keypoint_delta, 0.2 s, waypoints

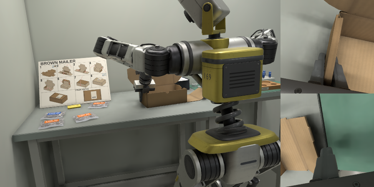R 386 343 1451, -28 96 -8, 92 29 25, 0. L -11 359 1360, -16 90 41, 96 6 26, 11. Base. Camera 386, -2 23 97, 100 7 0

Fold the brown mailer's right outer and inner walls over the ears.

R528523508449472488453485489 L503514502485502492494500494 B499500500
